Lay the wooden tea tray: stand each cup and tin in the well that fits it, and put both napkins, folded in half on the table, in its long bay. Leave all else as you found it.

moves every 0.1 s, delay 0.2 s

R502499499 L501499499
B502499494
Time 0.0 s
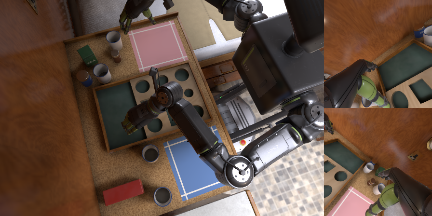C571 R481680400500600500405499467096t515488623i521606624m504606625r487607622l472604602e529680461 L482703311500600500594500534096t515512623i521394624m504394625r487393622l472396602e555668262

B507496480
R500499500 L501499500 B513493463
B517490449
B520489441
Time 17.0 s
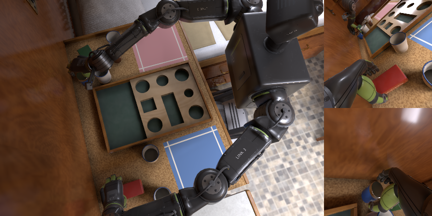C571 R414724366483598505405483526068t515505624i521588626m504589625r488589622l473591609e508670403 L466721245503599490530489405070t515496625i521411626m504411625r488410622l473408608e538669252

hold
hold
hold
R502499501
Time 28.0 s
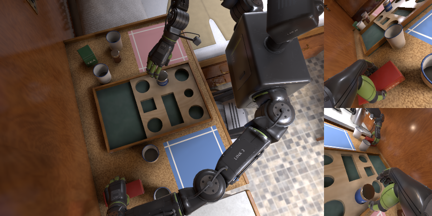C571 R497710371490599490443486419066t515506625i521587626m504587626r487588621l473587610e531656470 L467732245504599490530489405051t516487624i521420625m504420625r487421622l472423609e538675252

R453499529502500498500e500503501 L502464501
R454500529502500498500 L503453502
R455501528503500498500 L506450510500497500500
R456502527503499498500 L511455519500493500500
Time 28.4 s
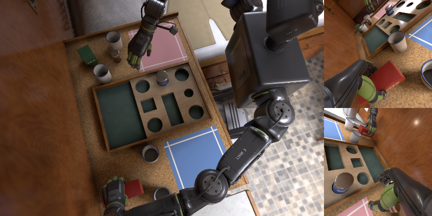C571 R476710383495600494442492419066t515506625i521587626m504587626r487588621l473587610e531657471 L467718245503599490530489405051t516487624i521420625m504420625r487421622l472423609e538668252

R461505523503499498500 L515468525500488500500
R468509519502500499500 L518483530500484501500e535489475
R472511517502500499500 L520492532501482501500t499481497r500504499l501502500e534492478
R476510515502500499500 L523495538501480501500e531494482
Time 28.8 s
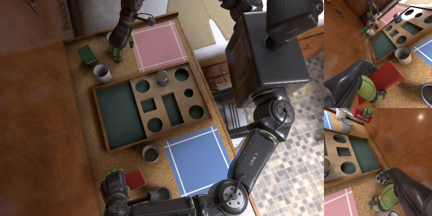C571 R459713393498600498442497418066t515506625i521587626m504587626r487588621l473587610e527661467 L472705255505599490546489412051t516487624i521420625m504420625r487421622l472423609e552661242

R480509513 L525497545501477501500
R488506509 L528497549502476501500
L528497550502476500500
L528498550502475500500
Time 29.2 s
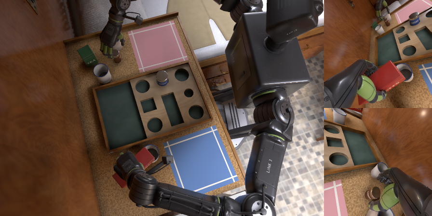C571 R450717398500600499442499418066t515506625i521587626m504587626r487588621l473587610e523665463 L482704273506600492572490431051t516487624i521420625m504421625r487421621l473423609e565659235

L528499549501475500500
L528499549501476500500e495484506
L528500549501475500500e487479511
L528504548502475500500e479478517
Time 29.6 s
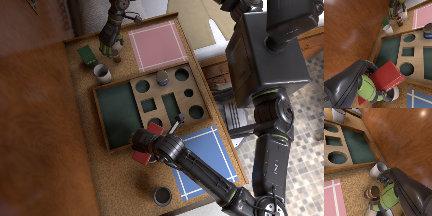C571 R450717398499600500442499418066t515506625i521587626m504587626r487588621l473587610e523665463 L493704294507600495592492462051t516487624i521420625m504421625r487421621l473423609e567655235

L527509547501475500500e470477523
L526515545501476500500e462477532
L525521543501478500500
L523525540501479500500
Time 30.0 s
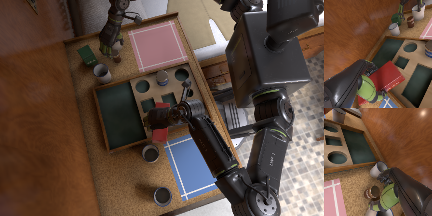C571 R450717398499600500442499418066t515506625i521587626m504587626r487588621l473587610e523665463 L504709315507600499600493497051t516487624i521420625m504421625r487421621l473423609e555645245

L521526537501481500500
L517522529501485500500
L513515520501489500500
L508508510501493499500
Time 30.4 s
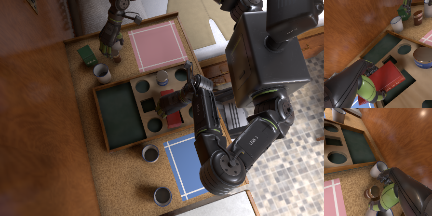C571 R449717398499600499442499418066t515506625i521587626m504587626r487588621l473587610e523665463 L512720331506600501597494524051t516487624i521420625m504421625r487421621l473423609e536642265

L504502503
hold
L501498499500500500500
hold
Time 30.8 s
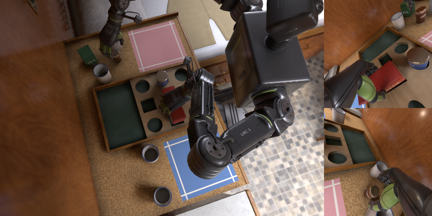C571 R450717398499600499442499418066t515506625i521587626m504587626r487588621l473587610e523665463 L514722334506600502595493530051t516487624i521420625m504421625r487421621l473423609e533643270

hold
R501499499
L500499498
L500499497
hold
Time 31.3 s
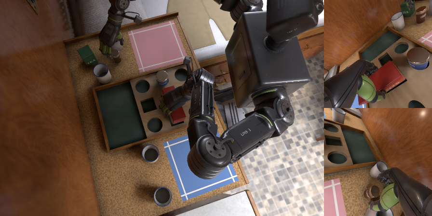C571 R449717398499600499442499418066t515506625i521587626m504587626r487588621l473587610e523665463 L514722333506600502595493530051t516487624i521420625m504421625r487421621l473423609e533643269

R501498499 Lt498480497r501503500l500501500
hold
R501499499t500504500i500496500m500495500r500495500l499499499
R501501500l499499499 L500500499
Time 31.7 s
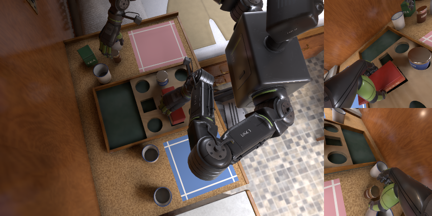C571 R449717398499600499442499418066t515506625i521587626m504587626r487588621l473587610e523665463 L514722333506600502595493530051t515487624i521421625m504421625r488421622l473423609e533643269

R500503500501500499500t500504500i500496500m500495500r500495500l499500499 L500501499499500499500e500498502
R499504500t500501500i500500499m500499500l499501498 L500502499
R500504500t500506500i500497500m500498500 L500502499499501499500
R500504501t499502500i500498500m500499500l500503498 L500502499
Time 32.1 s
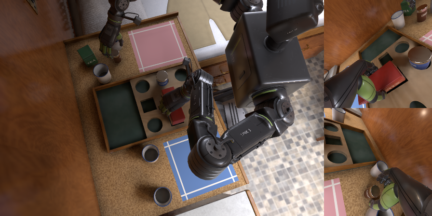C571 R449719398500600500442500418057t516510625i521583625m504582626r487582621l473583611e522665462 L513723333508600501595493530051t515487624i521421625m504421625r488421622l473423609e533643270

R500504500t500505499i500497500m500498499l500501499 L501502499500500499500
R501504500t500499500i500499500m500500499 L501503499
R501504499t500499500m500501500 L501503499
R501505499i500501500e500499499 L501503500
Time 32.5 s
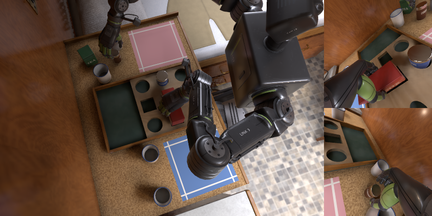C571 R449721398500600500442500418051t515514624i521581625m504580625r487582621l473584609e522667462 L513725333509600500595491530051t515487624i521421625m504421625r488421622l473423609e532644270

R501505499 L501503500
R502504499 L501503500
R502505500 L501503499
R501504500 L501504499
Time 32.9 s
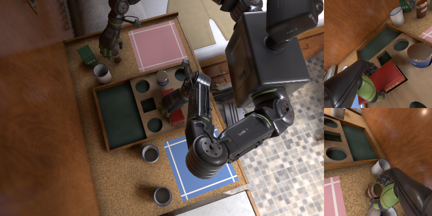C571 R449724398500600500442500418054t515513624i521581625m504582625r487582621l473584609e522667462 L513727333509600501595491530051t515487624i521421625m504421625r488421622l473423609e531645270

R501504500 L501504499
R501504499 L501503500
R501504499 L501503500
R501503499 L501503499
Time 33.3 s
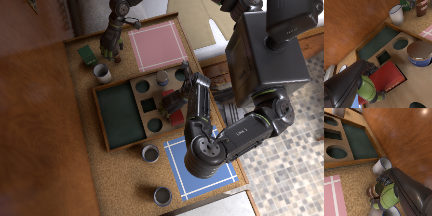C571 R449726398500600500442500418054t515513624i521581625m504582625r487582621l473584609e522668462 L513729333509600501595491530051t515487624i521421625m504421625r488421622l473423609e530647270

L501503499
L501502499
L501498499
hold
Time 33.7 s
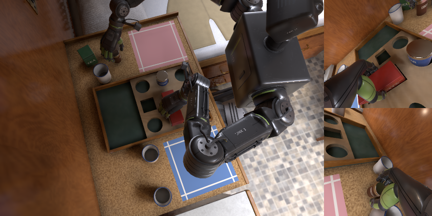C571 R449727398500600500442500418054t515513624i521581625m504582625r487582621l473584609e522669462 L513730333509600501595492530051t515487624i521421625m504421625r488421622l473423609e530648271

L501499500
hold
hold
hold
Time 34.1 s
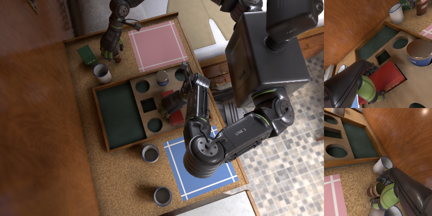C571 R449727398500600500442500418054t515513624i521581625m504582625r487582621l473584609e522669462 L513730333509600501595491530051t515487624i521421625m504421625r488421622l473423609e530648271

Rt500505500i500495500m500495500r500495500l500494500 Lt500484498i499508499m501504499r500503499l500501500
Lt500494500i500503500m500502500r500501500
Rt500505500i500495500m500495500r500495500l500494500 Lt500501500i500499500m500499500r500499500l500499500
Rt500504500i500495500m500495500r500495500l500494500 Lt500503500i500497500m500497500r500497500l500497500
Rt500504500i500495500m500495500r500495500l500494500 Lt500504500i500495500m500495500r500495500l500495500
Rt500504500i500495500m500495500r500495500l500494500 Lt500508500i500492500m500492500r500491500l500489500
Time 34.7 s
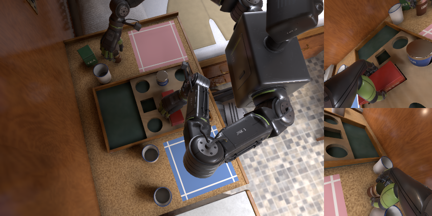C571 R449727398500600500442500418044t515518624i521576625m504577625r487577622l472577609e522669462 L513730333509600501595491530054t515489625i521419626m504419625r488420622l473422609e530648271

Rt500504500i500495500m500495500r500495500l500494500 Lt500506500i500494500m500494500
Rt500504500i500495500m500499500r500495500l500495500 Lt500503500
Rt500499500i500495500r500495500l500495500 Ll500498499
Rt500504499i500499500m500498499r500495500l500498500 Lt500499500
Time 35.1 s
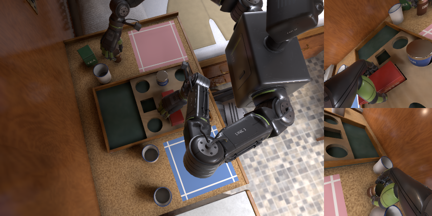C571 R449727398500600500442500418035t515521625i521570625m504572626r487570622l472569609e522669462 L513730333509600501595491530069t515496625i521412626m504412625r488412622l472411609e530648271

Rt500512498i500496499m500495499r500497500
Rt501516497i500495499m500495499
Rt501514497i500494498
Rt501513497i500492498m500493498r500498500l500499500
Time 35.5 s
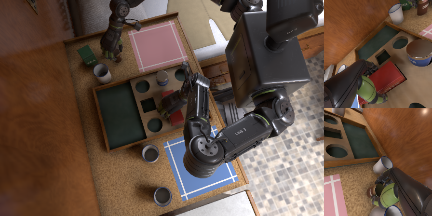C571 R449727398500600500442500418033t515522624i521569626m504572626r487565622l472566609e522669462 L513730333509600500595491530068t515495625i521412626m504412625r488411622l473413610e530648271

R501498499m500492498 L501498499
Rr500499500 L501489499
L501477498
R501497500 L498466491500501501500
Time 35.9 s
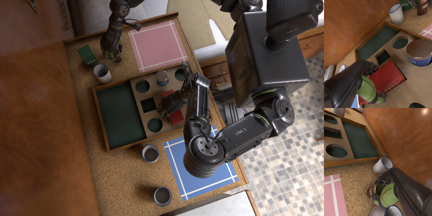C571 R449727398500600500442500418032t516523624i522568625m503572626r487563622l472566609e522669462 L513730333509600500595491530068t515495625i521412626m504412625r488411622l473413610e531647270

L493461482500502501500
L487471468500504502500e533494462
R502497498 L481487455500506502500e538509452
R507492495500498500500 L477497448500507503500e540520451
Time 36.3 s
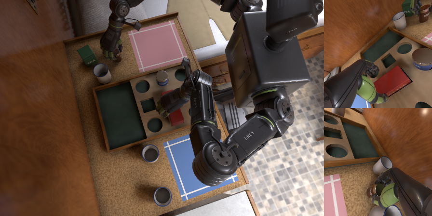C571 R448727399500600500442500418032t516523624i522568625m503572626r487563622l472565609e522668462 L511715327508600500596492527068t515495625i521412626m504412625r488411622l473413610e541641259

R513485492500496500500 L476499447500506503500e541522456
R521476489500494500500 L477499448500506503500e540523464
R528469486500493500500t500515497i499492498m501492498 L478499449500506504500e539524470
R533466483500491500500t500517496i499491498 L479498450500506504500e535522477
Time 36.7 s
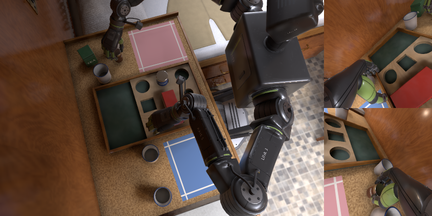C571 R452723396500600500446500416031t516523624i522568625m503572626r487563622l472565609e523666464 L501714305505600500598495518068t515495625i521412626m504412625r488411622l473413610e559650240

R536466481500490500500t501519495i499490497m501491497 L480499452499506503500e529517483
R538471480500490499500 L485505466499505502500e517514490
R540477479500489499500 L492511482e507510495
R543484478500487500500i499491498 L497509493
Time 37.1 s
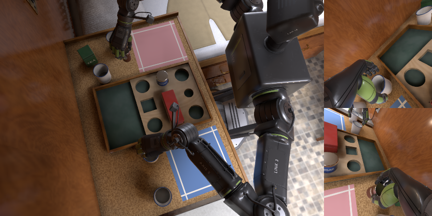C571 R467709388500600501458500409031t515524624i521568625m504572626r487564622l472565609e527659466 L492715284501600500600499509068t515495625i521412626m504412625r488411622l473413610e572658233

R545489477499487500500 L500502499500500501500
R546494476499487499500e500494498
R546498476500487499500
R546499476500486499500
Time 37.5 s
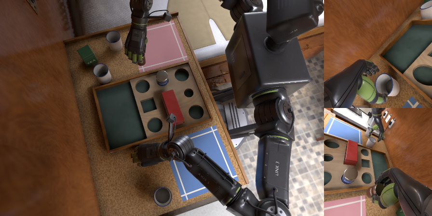C571 R486703378499600500475500403031t516524624i521568625m504572626r487564622l472565609e528656467 L490718281500600500600500508068t515495625i521412626m504412625r488411622l473413610e573660232

R546500476499486500500
R545503476499487500500e493495489 L500499501
R545507477500487499500
R544512478500488499500
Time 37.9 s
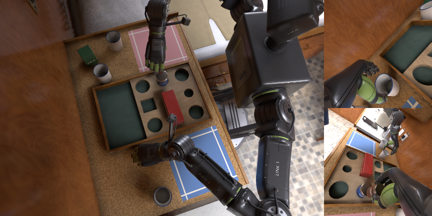C571 R506703368499600500496500400031t516524624i521568625m504572626r487564622l472565609e526654463 L490718281500600500600500508068t515495625i521412626m504412625r488411622l473413610e572660232

R543517478500488500500
R540520479499489500500e486500478
R537521482499490500500e486501477
R529517486499492500500e488503480
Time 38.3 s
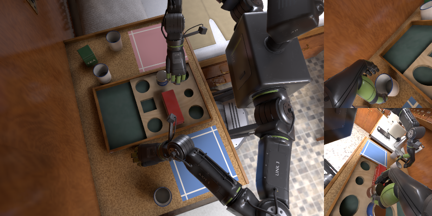C571 R524710358499600501514501401031t516524624i521568625m504572626r487564622l472565609e520654455 L490718281500600500600500508068t515495625i521412626m504412625r488411622l473413610e572660232

R520512491500494500500e491503484
R511506496e496500491
hold
R501498501499500500500
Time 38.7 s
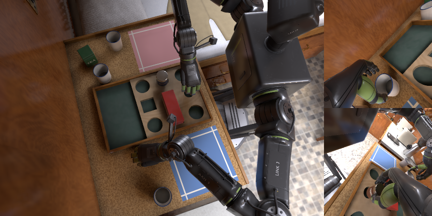C571 R535717352500600501525501403031t516524624i521568625m504572626r487564622l472565609e516654447 L490718281500600500600500508068t515495625i521412626m504412625r488411622l473413610e572660232

hold
R501499501
hold
L501499501
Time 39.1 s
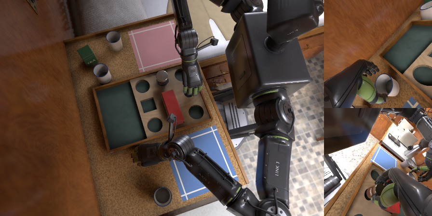C571 R536717352500600500525500403031t516524624i521568625m504572626r487564622l472565609e516654448 L490718281500600500600500508068t515495625i521412626m504412625r488411622l473413610e572660232

R501500502 L501499502
hold
hold
hold
hold
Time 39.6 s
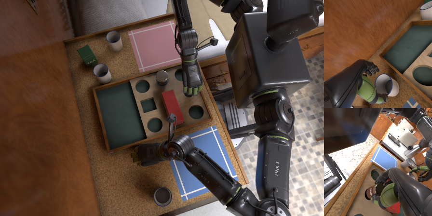C571 R536717352500600500525500403031t516524624i521568625m504572626r487564622l472565609e516655448 L490718281500600500600500508068t515495625i521412626m504412625r488411622l473413610e572660232

R501501501
R500502501
R500503502
R500503502
R501504501
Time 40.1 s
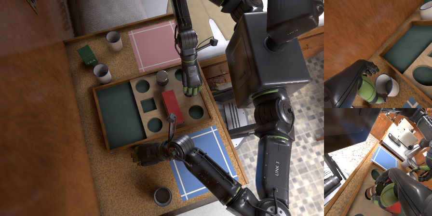C571 R535718352500600500525500403031t516524624i521568625m504572626r487564622l472565609e516655448 L490718281500600500600500508068t515495625i521412626m504412625r488411622l473413610e572660232

R501504501t500518496m501490497
R501504501
R501504501
R501505501
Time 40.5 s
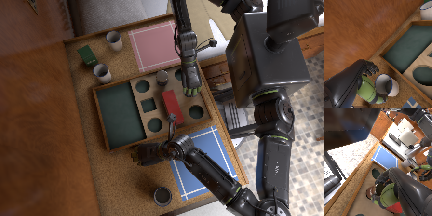C571 R535721352500600500525500403031t515524624i521568625m504572626r487564622l472565609e516657448 L490718281500600500600500508068t515495625i521412626m504412625r488411622l473413610e572660232

R501505501
R501504501
R501504501
R501505501
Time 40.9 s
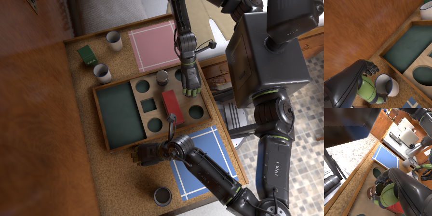C571 R535723352500600500525500403031t515523624i521568625m504572626r487564622l472565609e515658447 L490718281500600500600500508068t515495625i521412626m504412625r488411622l473413610e572660232

R502505501
R501504501
R501503502
hold
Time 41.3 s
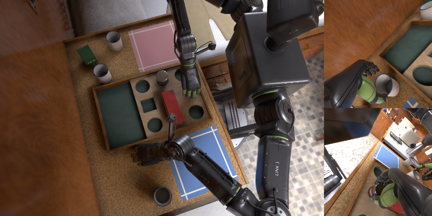C571 R535725352500600500525500403031t515523624i521568625m504572626r487564622l472565609e515659447 L490718281500600500600500508068t515495625i521412626m504412625r488411622l473413610e572660232

hold
Lt500505500i500495500m500495500r500495500l499494498
L501498501t500506500i500494500m500494500r500494500l500494498
Lr500495500l500493498
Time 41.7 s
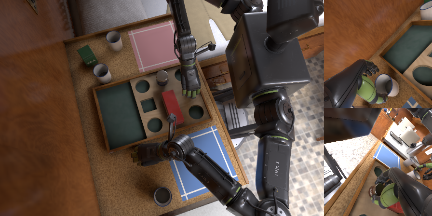C571 R535726352500600500525500403031t515524624i521568625m504572626r487564622l472565609e515659447 L490718281500600500600500508070t515496625i521410626m504410625r488410622l473412609e572660232

Ll499494498
L501500501i500499500m500499500
L503508502
L504518503
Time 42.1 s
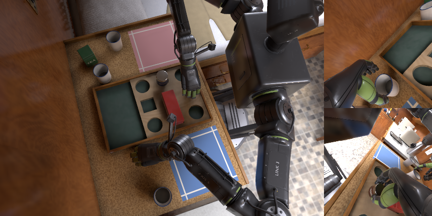C571 R535726352500600500525500403031t515524624i521568625m504572626r487564622l472565609e515659447 L490718281500600500600500508080t515501625i521406626m504406625r488405622l472404607e572660232

L503522502
L502522501
L501513501
hold
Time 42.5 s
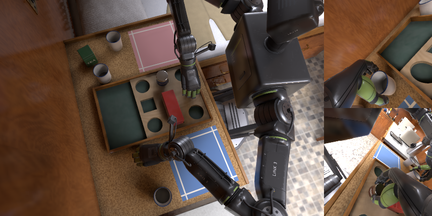C571 R535726352500600500525500403031t515524624i521568625m504572626r487564622l472565609e515659447 L491727281500600500600500508081t515501625i521405626m504405625r488405622l472404607e571663232

Rt502518495 L501499502
hold
R501500501t501515497i499492498m501492497 Lt500496500i500504500m500505500r500504500l500504502
Rt500505499i499497499m501497499
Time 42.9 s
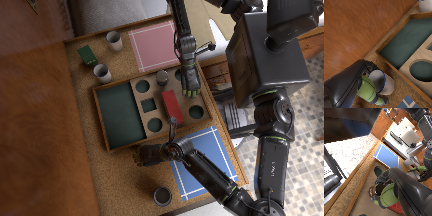C571 R535726352500600500525500403031t515524624i521568625m504572626r487564622l472565609e515659447 L491728282500600500600500508081t515501625i521405626m504405625r488405622l472404607e571663232

R501499501t500499500i500501500m500501500r500501500l500501500 L501498500t500496500i500504500m500505500r500505500l500504502
Rt500497500i500503500m500503500r500503500l500503500 Lt500496500i500504500m500505500r500505500l500505501
Rt500495500i500505500m500505500r500505500l500506500 L500498501t500496500i500504500m500505500r500505500l500506501
Rt500485500i500516500m500511500r500516500l500520500 Lt500496500i500504500m500505500r500505500l500503500
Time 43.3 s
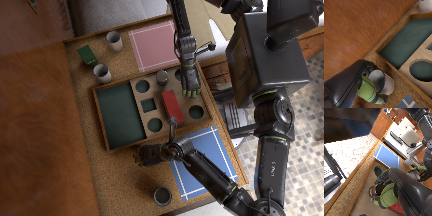C571 R535726352500600500525500403035t515522625i521570625m504574626r487565622l472567609e515659447 L491728281500600500600500508070t515496625i521410626m504412625r488411622l473411609e571663232

Rt500477500i500524500m500521500r500524501l498526499 Lt500496500i500504500m500505500r500505500
Rt500482500m500517500l500519498 Lt500496500i500504500m500505500r500505500l499497498
Rm500510499r500515499l501508498 Lt500501500i500504500m500501500r500505500l499497498
Rm500502499l502503499 Li501500500m500499500r500505500l499497498
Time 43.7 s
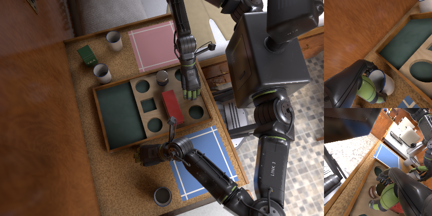C571 R535726352500600500525500403076t515501625i521592626m504593626r487588623l471592608e515659447 L491728282500600500600500508062t515493624i521415626m504417625r488417622l473417611e571663232

Lt500493500i500502500m500502500r500502500l499502498
Rl500502499 Lt500484499i500505499m500504499r500501500
Lt501479498i499510499m500506499
hold
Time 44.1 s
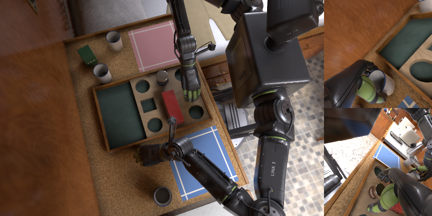C571 R535726352500600500525500403081t515498625i521595625m504595625r487595621l473595607e515659447 L491728282500600500600500508060t515492624i521416625m504416625r488421622l473420610e571663232

R501498501 L501498501t501481498i500512499m500509499r500502500l500502500
R501488501
R500478502e505485503
R490472509500501501500e509488512 Lt500481498m501509499
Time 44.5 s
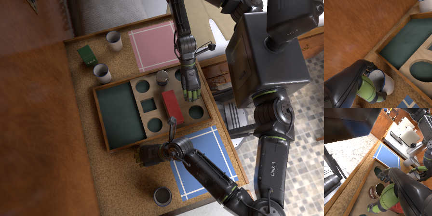C571 R535724352500600500525500403081t515498625i521595625m504595625r487595621l473593608e515659447 L491728282500600500600500508059t516490624i522416625m503417625r488422622l473421609e571663232

R478472518500502500500e513497522 L501498501
R467482527500504499500e516506530
R460493532500505500500e516512529 L501496502
R457499534500505500500e515515526 L501488501
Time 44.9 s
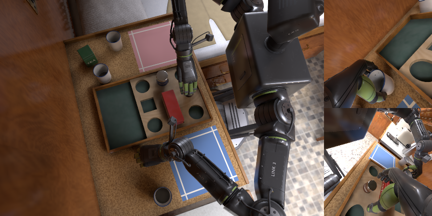C571 R526714359499600500522500402081t515498625i521595625m504595625r487595621l473593608e521656457 L491728281500600500600500508059t515490624i522417625m504417626r488423622l473421609e571663232

R456499535500505500500e514512521 L501479501
R456499535500505500500e513510518 L501468504
R457499534500505500500e509509512 L502460509
R457500534500505500500e506508508 L504467524499500499500
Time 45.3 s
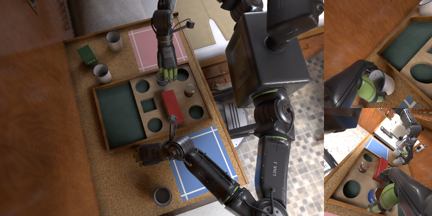C571 R506713374500600500514500401081t515498625i521595625m504595625r487595621l473593608e527662467 L491720282500600500600500508059t515490624i522417625m504417626r488423622l473421609e572661232

R456499535500505500500 L505481540
R456500535501505500500 L505492549
R455499535501505501500 L506498551
R456499534500505501500 L507503547
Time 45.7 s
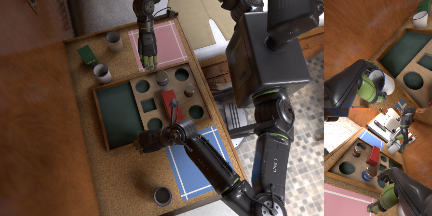C571 R487714388500600500506500400081t515498625i521595625m504595625r487595621l473593608e529666470 L492711297500600499600500508059t515490624i522417625m504417626r488423622l473421609e563653238

R457499534500505501500e493501493 L506508541e468489525
R457498533501505500500e490499489 L504514525e477496519
R456498533501505501500e488501486 L503517509
R457499532501505501500e485504482 L502512499
